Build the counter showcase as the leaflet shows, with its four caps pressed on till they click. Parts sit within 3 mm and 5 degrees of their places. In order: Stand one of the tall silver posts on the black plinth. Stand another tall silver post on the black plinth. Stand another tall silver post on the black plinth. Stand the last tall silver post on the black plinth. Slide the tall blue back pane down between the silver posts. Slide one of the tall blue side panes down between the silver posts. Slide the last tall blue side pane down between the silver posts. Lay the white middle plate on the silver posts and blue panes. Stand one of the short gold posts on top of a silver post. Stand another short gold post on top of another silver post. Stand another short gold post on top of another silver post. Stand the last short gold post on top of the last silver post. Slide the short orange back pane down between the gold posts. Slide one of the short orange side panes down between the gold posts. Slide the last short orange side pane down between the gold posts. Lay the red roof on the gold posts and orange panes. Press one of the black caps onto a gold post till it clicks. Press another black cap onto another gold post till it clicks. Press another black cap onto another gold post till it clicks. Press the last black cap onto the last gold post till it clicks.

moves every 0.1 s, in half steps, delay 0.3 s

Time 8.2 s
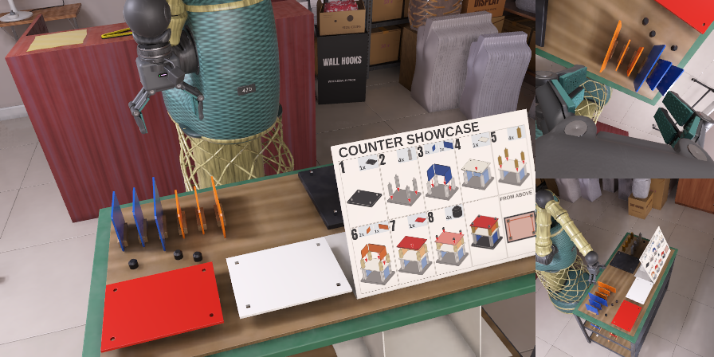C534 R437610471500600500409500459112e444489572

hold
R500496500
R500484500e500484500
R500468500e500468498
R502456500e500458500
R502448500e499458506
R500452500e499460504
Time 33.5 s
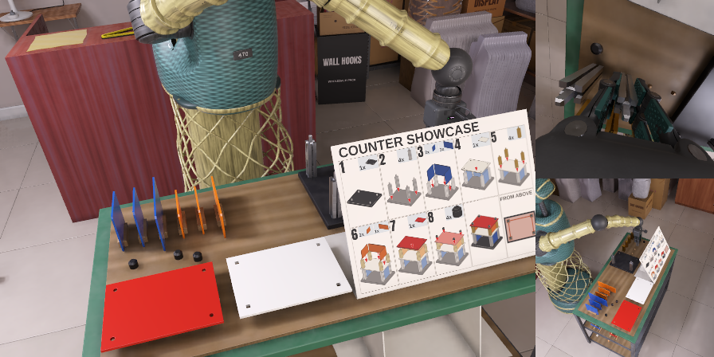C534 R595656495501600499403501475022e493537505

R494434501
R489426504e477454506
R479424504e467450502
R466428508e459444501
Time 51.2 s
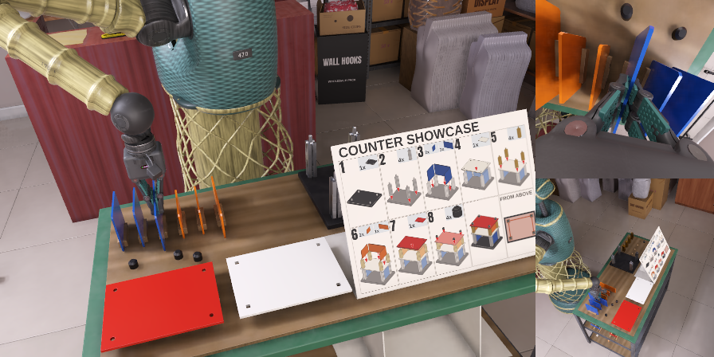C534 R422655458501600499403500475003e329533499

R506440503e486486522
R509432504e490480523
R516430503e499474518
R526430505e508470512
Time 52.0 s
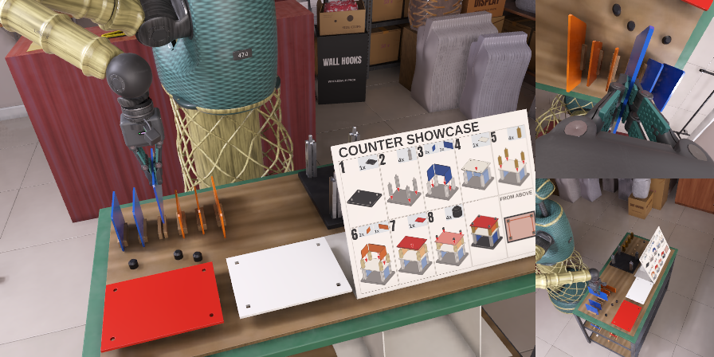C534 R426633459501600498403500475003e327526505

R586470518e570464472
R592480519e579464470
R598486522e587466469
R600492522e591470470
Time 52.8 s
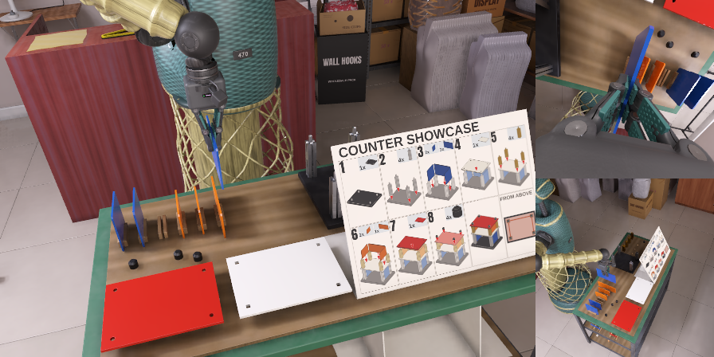C534 R462620468500600499403500475003e357508497

R600494522e592488484
R600492520e592490486
R600494520e594492489
R602492521e593494493
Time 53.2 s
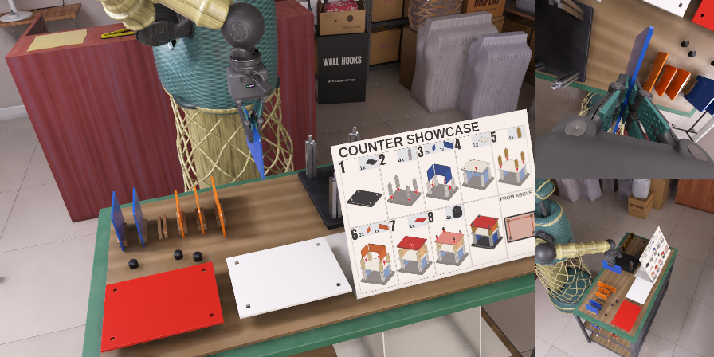C534 R484618473500600500403500474003e379503492

R600492522e590498496
R600492522e590500498
R600492522e589502500
R600494520e589504504
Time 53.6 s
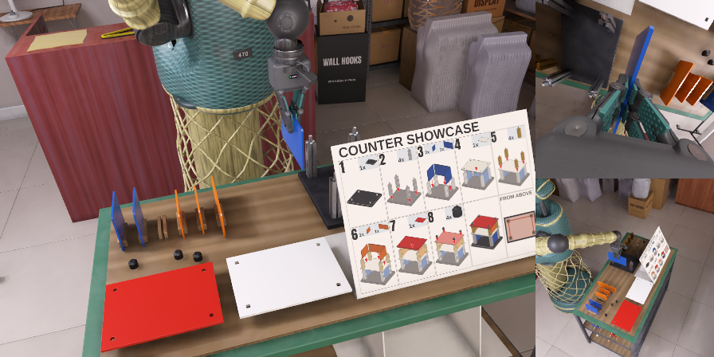C534 R506617478500600500403500474003e400501490

R600494522e588508506
R600496522e586512506
R594500521e584514507
R584506519e576516508
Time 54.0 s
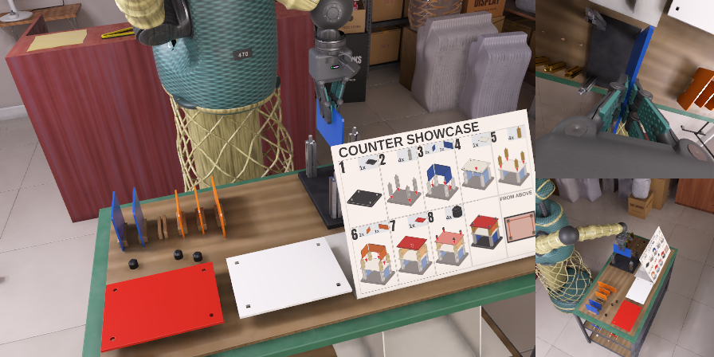C534 R525615482500600500403500474003e420502491

R559514513e556516506
R531520506e532512502
R510514502e513508498
Re502502498
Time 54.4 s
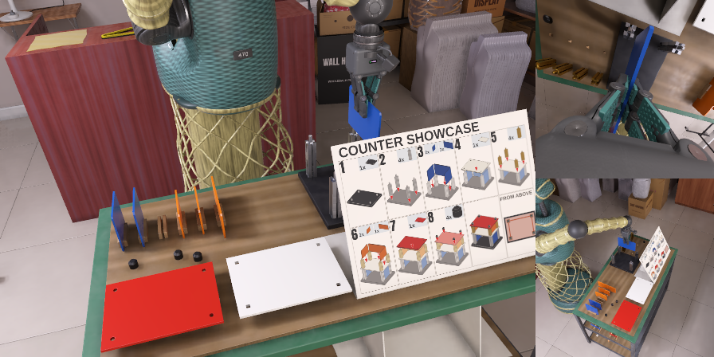C534 R547616488500600500403500474003e439505492

hold
hold
R500510498
R499522496
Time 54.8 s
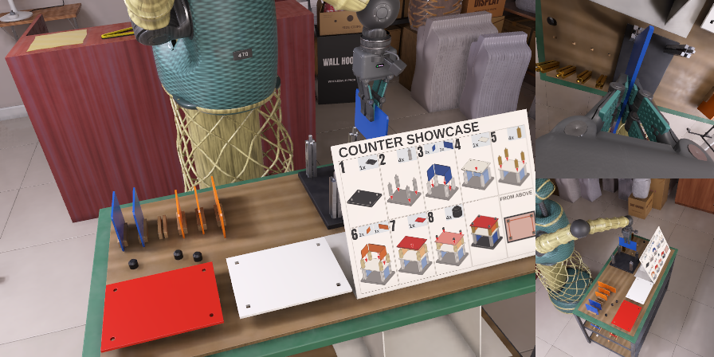C534 R550618488501600500403501474003e444507493

R499526496
R500524498e507512493
R500522500e507512493
R500526502e509512494
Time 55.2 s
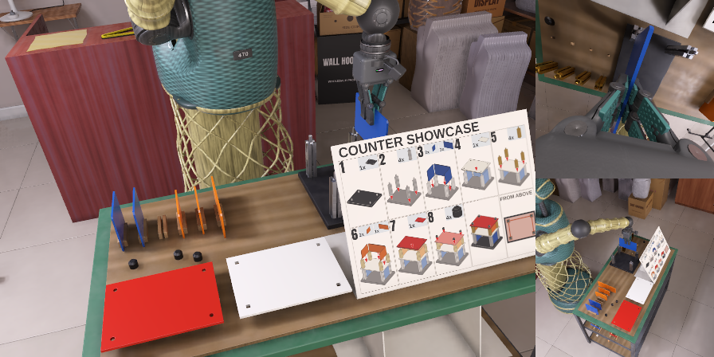C534 R550621488501600500403501474003e444507492

R500542502e514518492
R500558500e520526489
R500564500e522528490
R500566500e523530488
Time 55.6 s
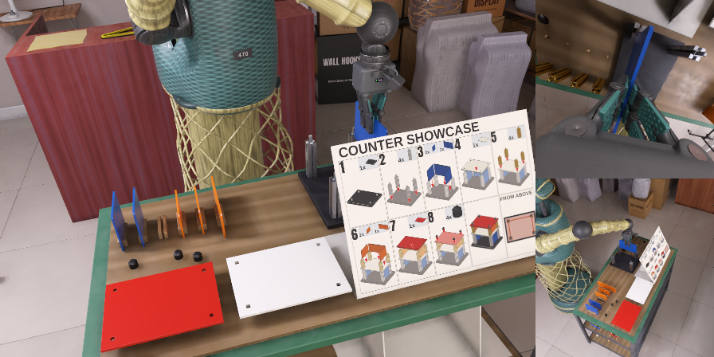C534 R550627488501600500403501474003e446510491

R500564502e524530490
R500560502e522528492
R500544500e516522493
R500526500e509514496
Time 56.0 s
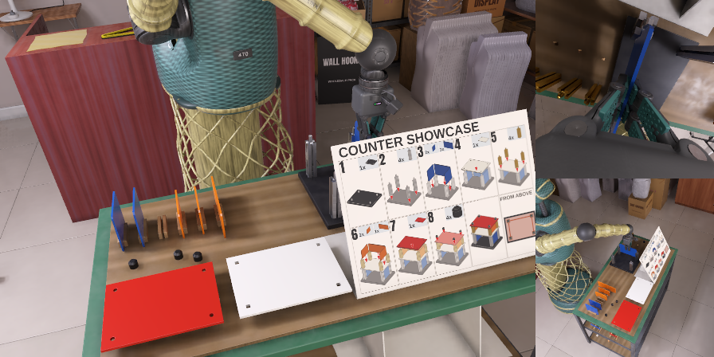C534 R550642487501600500403501474003e451516488

R500512500e506506499
Re502502500
hold
hold
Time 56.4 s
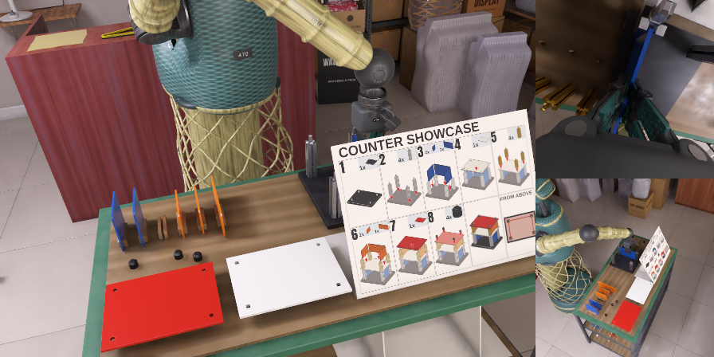C534 R550650487501600500403501474003e455521487

R500500500500500500518
hold
hold
hold
R500496502
